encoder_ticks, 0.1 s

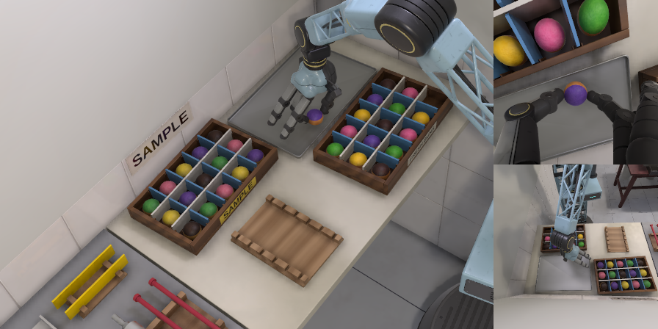R joints -12 35 -34 105 32 48 -98, 697 -127 53, 3 6 -100, 50 86 7, 40, tips 0 -33 176, 30 117 164, 0 30 178, -30 118 163. Torso joints 438. Base. Camera 39 1065 1508, 39 -51 -77, -87 -48 -13
1907,2450,1666,3247,2407,2591,934,40,0,-33,176,30,117,164,0,30,178,-30,118,163,438,0,0,2048

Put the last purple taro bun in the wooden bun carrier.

1892,2436,1645,3238,2397,2617,943,25,0,-30,175,30,115,165,0,25,177,-30,114,166,437,0,0,2048
